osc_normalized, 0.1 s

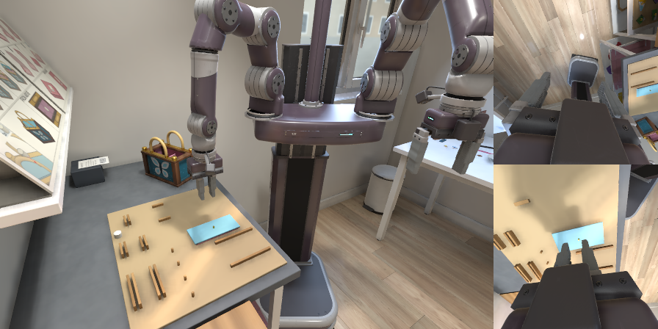R 246 -369 133, -1 -1 -100, -47 88 0, 24. L 427 164 324, 0 0 -100, 0 -100 0, 94. Base. Camera 923 -259 578, -89 2 -45, 1 100 1

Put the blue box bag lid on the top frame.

[0.045, 0.027, -0.108, -0.002, 0.001, 0.015, 0.48, 0.000, 0.000, 0.000, 0.000, 0.000, 0.000, -1.00, 0.000, 0.000, 0.000]
